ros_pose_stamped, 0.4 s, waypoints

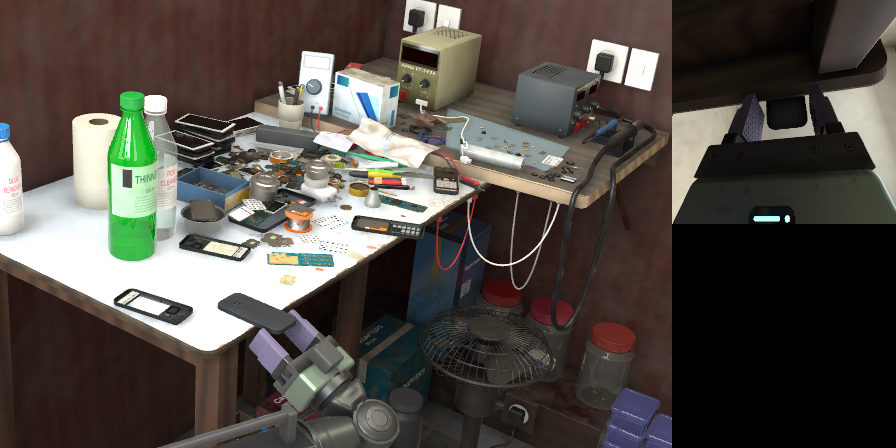R 678 -102 -15, 0 89 46, -100 0 -1, 57. Base. Camera -282 -785 709, 77 48 -42, 56 -82 9
pose: {position: {x: 0.6779, y: -0.1019, z: -0.0155}, orientation: {x: -0.369, y: 0.365, z: 0.603, w: 0.605}}
gripper: {position: 0.0570}
base: {forward: 0.0000, left: 0.0000, turn_left: 0.000}

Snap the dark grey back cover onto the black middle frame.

pose: {position: {x: 0.6776, y: -0.1100, z: -0.0160}, orientation: {x: -0.370, y: 0.366, z: 0.603, w: 0.605}}
gripper: {position: 0.0640}
base: {forward: 0.0000, left: -0.0001, turn_left: 0.000}
